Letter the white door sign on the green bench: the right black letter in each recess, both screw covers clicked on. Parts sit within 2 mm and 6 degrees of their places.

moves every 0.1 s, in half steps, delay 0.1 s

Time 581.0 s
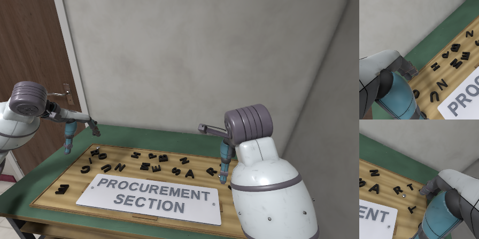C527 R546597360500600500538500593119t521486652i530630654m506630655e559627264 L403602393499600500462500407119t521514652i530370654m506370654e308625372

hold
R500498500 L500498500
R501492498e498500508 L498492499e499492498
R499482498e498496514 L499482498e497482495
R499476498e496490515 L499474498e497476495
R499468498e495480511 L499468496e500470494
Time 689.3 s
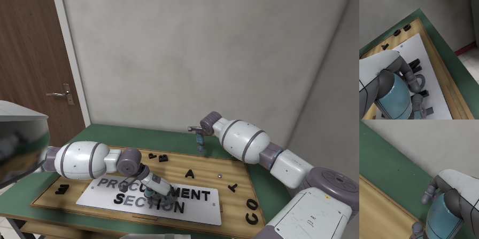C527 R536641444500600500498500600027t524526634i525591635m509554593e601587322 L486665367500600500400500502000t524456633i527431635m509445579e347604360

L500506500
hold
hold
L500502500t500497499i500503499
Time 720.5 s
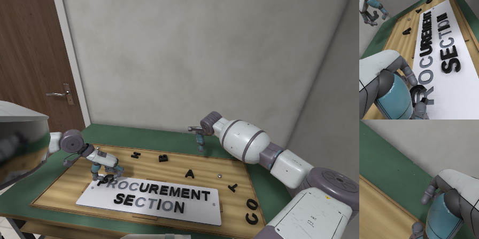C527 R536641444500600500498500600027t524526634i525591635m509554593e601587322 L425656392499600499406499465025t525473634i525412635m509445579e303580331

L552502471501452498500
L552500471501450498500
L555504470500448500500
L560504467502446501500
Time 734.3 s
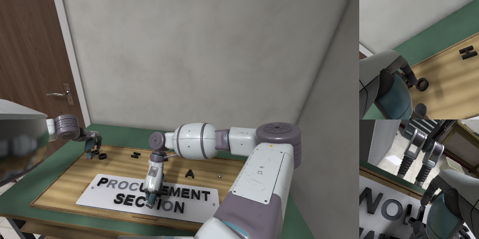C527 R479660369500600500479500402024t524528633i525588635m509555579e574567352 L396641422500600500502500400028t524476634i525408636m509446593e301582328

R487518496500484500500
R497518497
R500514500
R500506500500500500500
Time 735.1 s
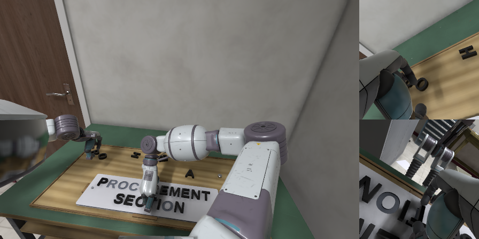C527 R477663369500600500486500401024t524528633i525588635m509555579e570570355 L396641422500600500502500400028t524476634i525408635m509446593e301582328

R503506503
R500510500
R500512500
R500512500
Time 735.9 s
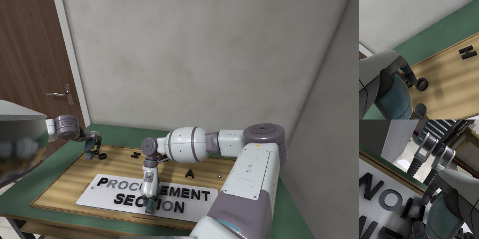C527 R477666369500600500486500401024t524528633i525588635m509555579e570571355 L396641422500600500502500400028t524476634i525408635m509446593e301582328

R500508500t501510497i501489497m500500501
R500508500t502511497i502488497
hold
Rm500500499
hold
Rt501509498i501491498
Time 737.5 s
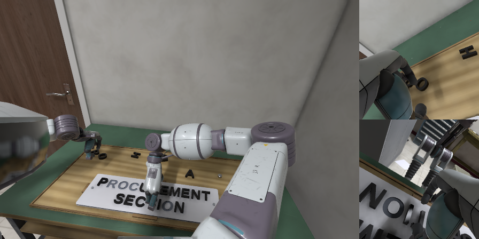C527 R483659369500600500483500402029t525524633i525592635m509554586e574568352 L396641422500600500502500400028t524476634i525408636m509446593e301582328

R624490503498518499500m500501505e587494417
R629492502498520499500e587500409
R630494503501520498500e576500410
R629496502501518498500e570502410
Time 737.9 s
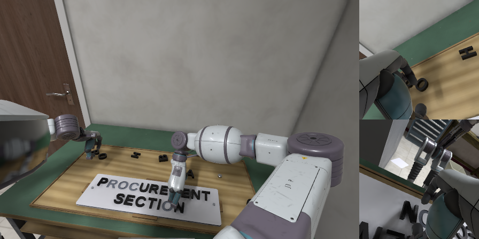C527 R512657370500600500468500405029t525524633i525592634m509555592e596567330 L396641422500600500502500400028t524476634i525408635m509446593e301582328

R628496504501518498500e561504412
R628498504499518498500e554508416
R630500505499518498500e546506420
R630504503499520498500e538508426
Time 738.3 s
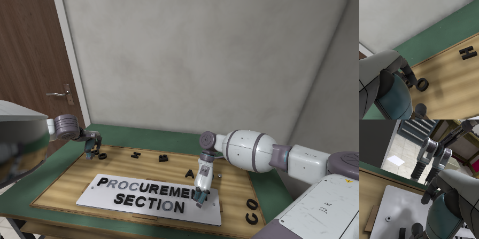C527 R540656370499600500455500410029t525524633i525592634m509555593e608568312 L396641422500600500502500400028t524476634i525408635m509446593e301582328

R630504505501520498500e533508430
R627504506501518498500e526508439
R628510504499518498500e522514446
R627508506501518498500e518510453
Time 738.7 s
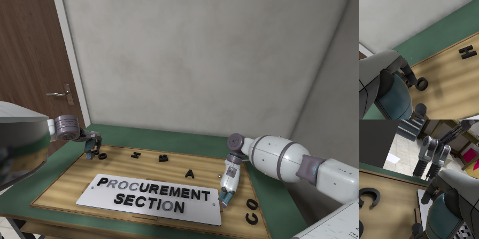C527 R567657371499600500443499418029t525524633i525592634m509555593e614570298 L396641422500600500502500400028t524476634i525408635m509446593e301582328

R620512504501518498500e513506464
R607510504501516498500
R578516504499512496500
R547522503499506496500
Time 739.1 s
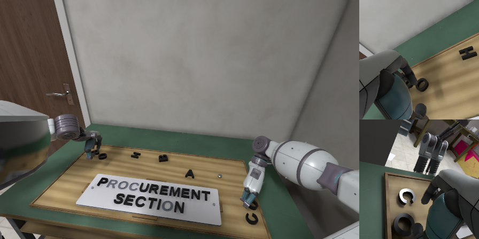C527 R589660371499600500434499425029t525524633i525592634m509555593e616572292 L396641422500600500502500400028t524476634i525408635m509446593e301582328

R520522504
R505520504501500498500
R499512502
hold
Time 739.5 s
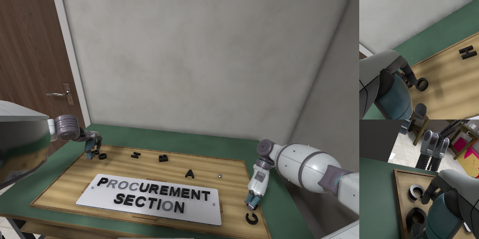C527 R592664372500600499433500426029t525524633i525592634m509555593e616573292 L396641422500600500502500400028t524476634i525408636m509446593e301582328

hold
hold
R501504502
R501508502
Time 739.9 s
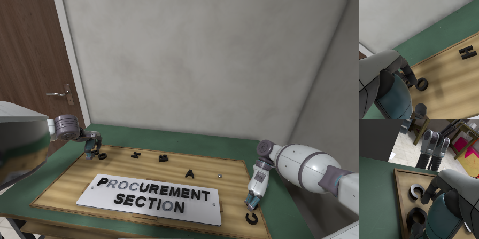C527 R592664372500600500433500425029t525524633i525592634m509555593e616573292 L396641422500600500502500400028t524476634i525408636m509446593e301582328

R502512501
R500512500
R500510500
R500508500
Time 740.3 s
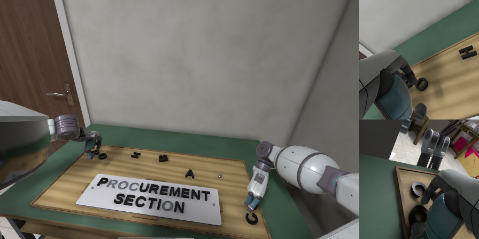C527 R592666372500600499433500425029t525524633i525592634m509555593e616573293 L396641422500600500502500400028t524476634i525408636m509446593e301582328

hold
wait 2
Rt499503500i500497501
Rt499505500i500496501
Ri501495500
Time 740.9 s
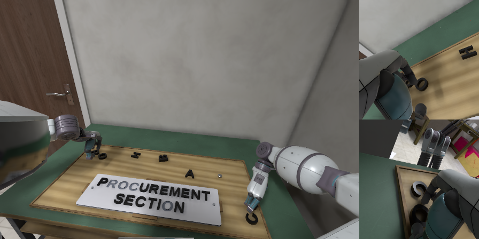C527 R592667372501600500433500425027t524525633i525591635m509555593e616573293 L396641422500600500502500400028t524476634i525408635m509446593e301582328

Rt500504500i501495500
Rt500499500i500499500
Rt501501499i500497499m500500499
Rt501504498i501496498m500499496
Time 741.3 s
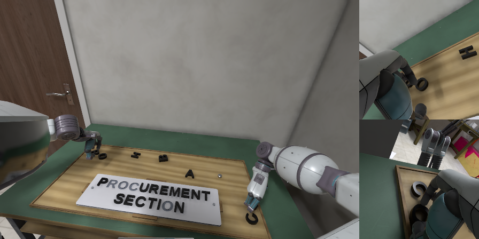C527 R592667372501600500433500425024t524527634i525588636m509555593e616573293 L396641422500600500502500400028t524476634i525408635m509446593e301582328

Rt501505498i501495498
Rt500506498i501494498m500500496
Rt500506499m500500496
Rm500500496
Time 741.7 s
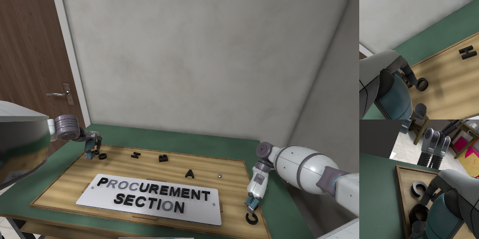C527 R592667372500600500433500425023t524528633i525588635m509554588e616573293 L396641422500600500502500400028t524476634i525408635m509446593e301582328

Rm500500496
hold
R500494500m500500496
R500482500
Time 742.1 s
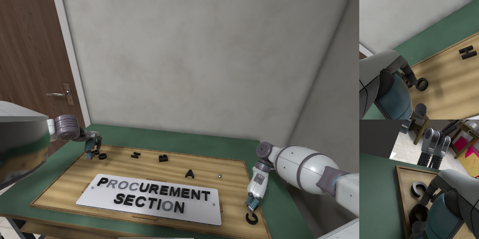C527 R592667372501600500433500425023t524527634i525588635m509554584e616573293 L396641422500600500502500400028t524476634i525408635m509446593e301582328

R489472501500502500500t500506498m500501497
R472466504500506500500
R443468508500510500500e499488502
R409476513500516500500m500501499e497490512
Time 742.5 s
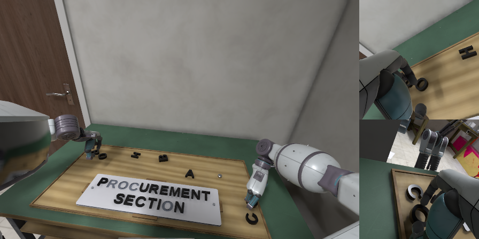C527 R588661372501600500431500428024t524527634i525588635m509555580e616572292 L396641422500600500502500400028t524476634i525408635m509446593e301582328

R383482516499520502500e495494517
R374488517499522502500e491494524
R372490517499524502500e490492528
R372492517501524502500e489492530
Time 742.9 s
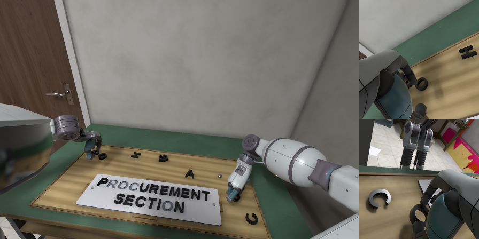C527 R564657376501600499421501438024t524527634i525588635m509556579e614570298 L396641422500600500502500400028t524476634i525408635m509446593e301581328

R371500512499524502500e488498534
R372494519501524502500e485494537
R370494518501524502500e478492548
R370498516501524504500e475494551
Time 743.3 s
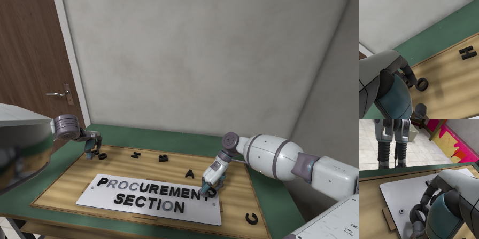C527 R537657379502600499412501453024t524527634i525588635m509556579e610569307 L396641422500600500502500400028t524476634i525408635m509446593e301582328

R370498516501522504500e475492551
R373502515501522502500e469494558
R372502517501524502500e463494562
R370500518503524503500e458490565
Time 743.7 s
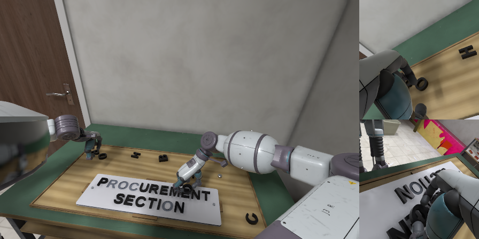C527 R514656382501600499406501466024t524527634i525588635m509556579e605567316 L396642422500600499502499400028t524476634i525408635m509446593e301582328

R370504516501524502500e450490571
R370504518501524502500e446486572
R370504518503524503500e439482572
R370508516503524503500e430480575
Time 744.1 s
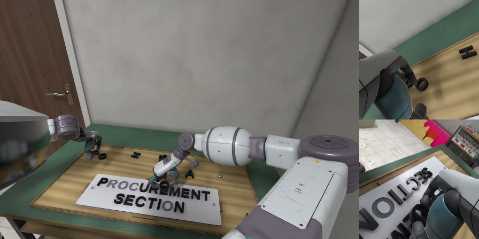C527 R483657387501600499401501485024t524527634i525588635m509556579e591563335 L396641422500600500502500400028t524476634i525408635m509446593e301582328

R370506516501524502500e421474577
R370506518501522502500e409464577
R376506518501522502500
R385506516504520501500
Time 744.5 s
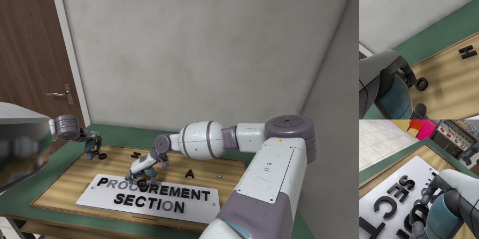C527 R456658390501600499400501501024t524527634i525588635m509556579e572556352 L396641422500600500502500400028t524476634i525408635m509446593e301581328

R407512510502518501500e410462553
R435514508501512502500e431470536
R465518506501506502500e458488521
R488520505e480500511
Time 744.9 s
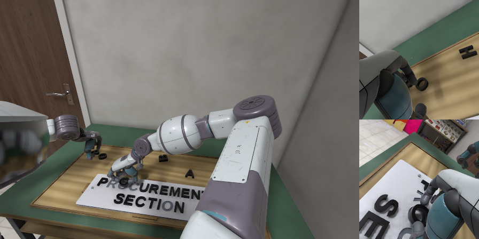C527 R439661392500600499401501512024t524527634i525588635m509556579e557550360 L396641422500600500502500400028t524476634i525408635m509446593e301582328

R499518502e494506505
Re502504501
hold
hold
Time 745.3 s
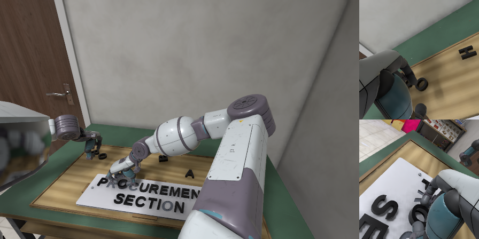C527 R438663393500600500401500513024t524527634i525588635m509556579e556551361 L396641422500600500502500400028t524476634i525408636m509446593e301582328

hold
R500500500500502500500
R502502501
R501504502
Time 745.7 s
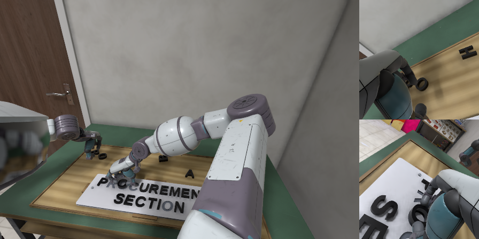C527 R438663392500600500401500513024t524527634i525588635m509556579e556550361 L396641422500600500502500400028t524476634i525408635m509446593e301582328

R501508502
R500512500
R500514500
R500510500
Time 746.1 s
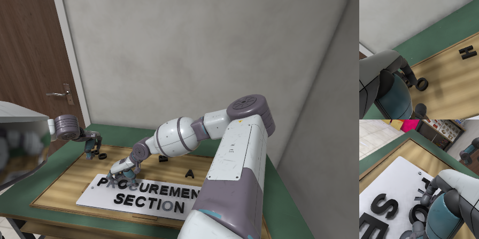C527 R438665393500600500401500513024t524528634i525588635m509556579e556552361 L396641422500600500502500400028t524476634i525408635m509446593e301582328

hold
hold
R500502500t500503499i500497499
R500500500t501500500i500499500 L499502504500502500500
Rt500499500i500501500 L492508514500512500500
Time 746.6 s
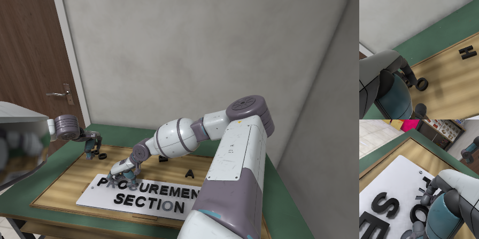C527 R438666393500600500401500513024t524528633i525588635m509556579e556552361 L396641422500600500502500400028t524476634i525408635m509446593e301582328

R500496500 L481516528500526500500
R498488499t500498500i500502500 L469530549500542500500e493494490
R498480499t500498500i500502500m500500501 L458540565500554500500e497492497
R505478504500502500500m500499506 L455540570500558500500e505502506
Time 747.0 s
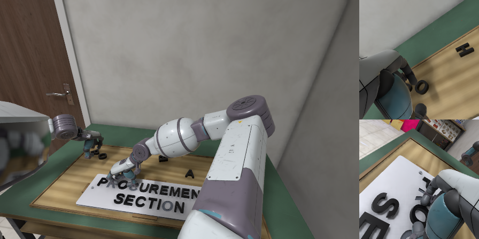C527 R438664393500600500401500513027t524526633i525590635m509556579e556551361 L392646429499600499479499402028t524476634i525408636m509446593e300581327

R516482509500506500500m500500507e522500488 L458540567501554498500e509512511
R521478512500508500500m500500507e530502484 L463534564502552499500
R533482516500514500500m500500507e535504481 L464534560502550499500
R552484528500522500500m500499506e550508471 L464532560502548499500
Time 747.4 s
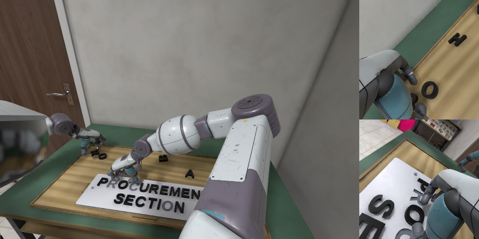C527 R441660394500600500402500518028t524525633i525591635m509555587e562550358 L383654443499600499443499418028t524476634i525408636m509446593e304584331

R568486537500528500500m500499504e561512464 L462532560500548500500e543546540
R583478545500532500500m500499502e570514454 L468526551502542501500
R594474548500538500500m500500501e574514447 L480528534500532500500
R601464553500540500500e569496443 L488520519502516501500
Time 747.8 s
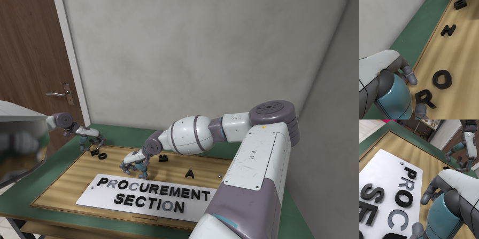C527 R457656403500600500408500539027t524525633i525591635m509554592e576553348 L376660455500600500420500440028t524476634i525408636m509446593e312592339

R601462553501542498500 L496520505
R599462552501542498500 L499514498
R599460554501540498500 L498504499500500500500
R595464553501538498500e538490457
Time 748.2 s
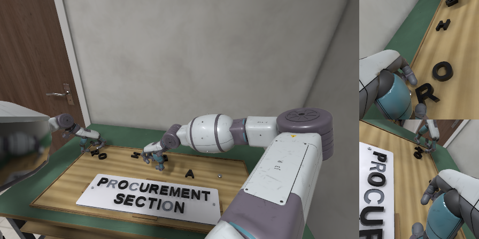C527 R478648414500600500424500565027t524525633i525591635m509554593e588551337 L375663456500600500417500444028t524476634i525408636m509446593e313594339

R587470546501534498500e536506461
R565476536501526498500e529518471
R543486523501518498500e518512482
R519492512
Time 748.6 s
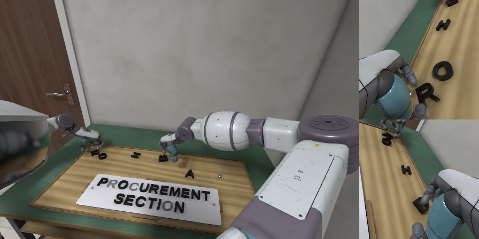C527 R495642422500600500440500580027t524525633i525591635m509554593e594553330 L376664456500600500417500444028t524476634i525408636m509446593e314594340

R505496504500504500500
hold
hold
hold
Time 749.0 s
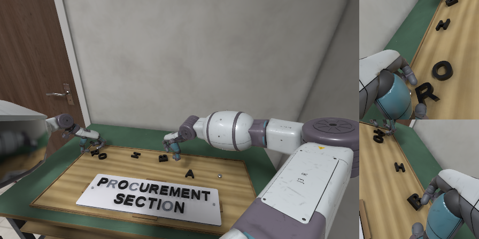C527 R496641423500600499443500582027t524525633i525591635m509554593e594553330 L375663456500600500417500444028t524476634i525408636m509446593e314594339

hold
L502502501
L502506499
L502510499
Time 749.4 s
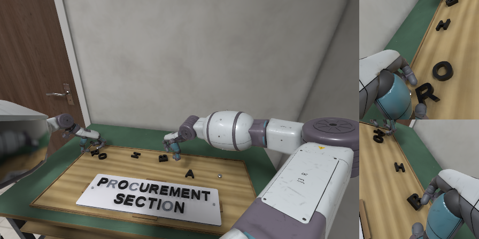C527 R496641423500600500443500582027t524525633i525591635m509554593e594553330 L376663456500600500417500444028t524476634i525408636m509446593e314594340

L500510500
L500508500
L500506500
hold
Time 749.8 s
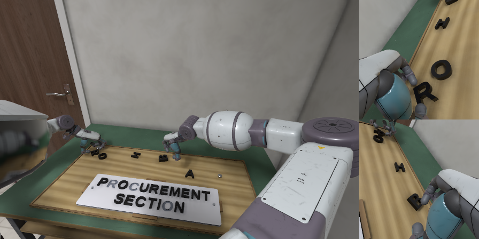C527 R496641423500600500443500582027t524525633i525591635m509554593e594553330 L376666456500600500417500444028t524476634i525408636m509446593e314595340

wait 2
Lt500497500i500504500
Lt500496500i501505500
Lt500495500i501505500
Lt500496500i501505500
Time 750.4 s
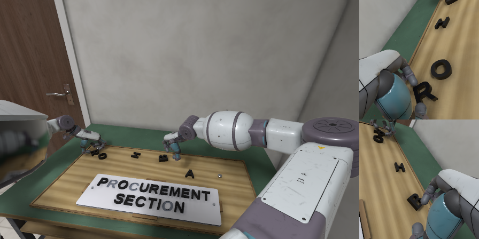C527 R496641423500600500443500582027t524525633i525591635m509554593e594553330 L376666456500600500417500444024t524473634i525412636m509446593e314595340

Lt500500499i500502499
Lt500498498i500503498m500500498
Lt500495498i500505498m500501496
hold
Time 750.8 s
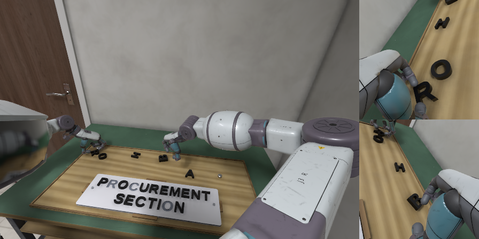C527 R496641423500600500443500582027t524525633i525591635m509554593e594553330 L376666456500600500417500444024t524473634i525413635m509446593e314595340

Lt500494498i501507498m500500496
Lm500500496
Lm500500496
Lm500500496
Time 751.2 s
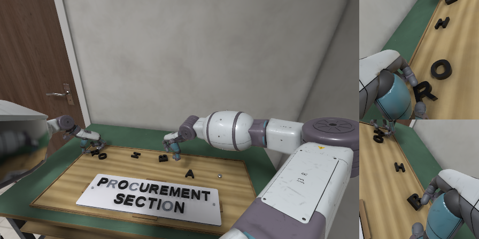C527 R496641423500600500443500582027t524525633i525591635m509554593e594553330 L376666456500600500417500444023t524473634i525413635m509446587e314595340

hold
L500494500m500500496
L500482500
L506470493500496500500m500499497
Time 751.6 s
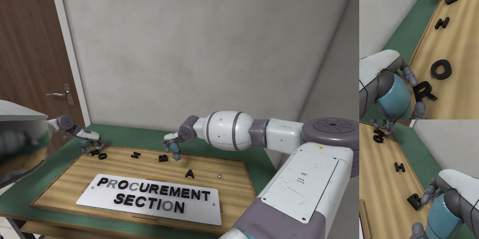C527 R496641423500600500443500582027t524525633i525591635m509554593e594553330 L376665456500600500417500444023t524473634i525413635m509446582e314595340

L516466480500492500500
R500500500 L531470459500484500500
L548476435500474500500m500499498
L561484418500468500500
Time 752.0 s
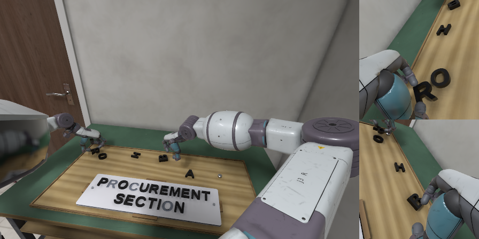C527 R496641424500600499443500582027t524525633i525591635m509554593e594553330 L380658450500600500423500437023t524473634i525413635m509445580e307590334

L568490409500466500500e461470462
L571490408501464498500e470474468
L571494408499464498500
L570498410499464498500
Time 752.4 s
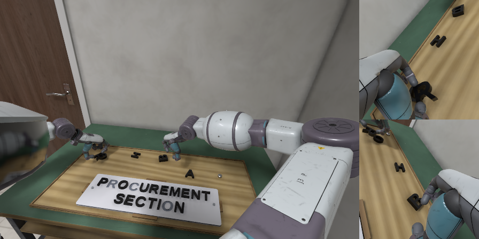C527 R496641423500600499443501582027t524525633i525591635m509554593e594553330 L392657434499600501439500421024t524473634i525413635m509444578e302586328

L568504409498464499500
L568506409498462499500
L570506410498462499500e513518514
L569510414498466499500e524518526
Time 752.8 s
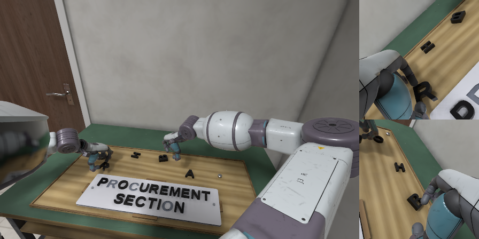C527 R496641423500600499443500582027t524525633i525591635m509554593e594553330 L407657414500600500462500408024t524473634i525413635m509444578e300588326

L563510420499468502500e530522534
L550512435499474502500e530524532
L534512456498482501500
L519512476498490499500
